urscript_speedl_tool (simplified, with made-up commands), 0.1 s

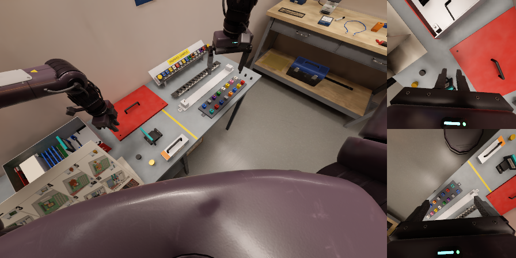R 120 325 440, 0 100 0, -99 0 -17, 110. L -359 533 310, -1 100 0, -15 0 99, 23. Base. Camera 665, 0 87 49, 100 0 0

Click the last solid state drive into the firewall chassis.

right: speedl(in_tool([0.000, 0.000, 0.000, 0.00, 0.00, 0.00]), a=5)
right: rq_move(0)
left: speedl(in_tool([-0.198, -0.007, -0.002, -0.01, -0.04, 1.47]), a=5)
left: rq_move(201)
set_base([0.000, 0.000, 0.00])
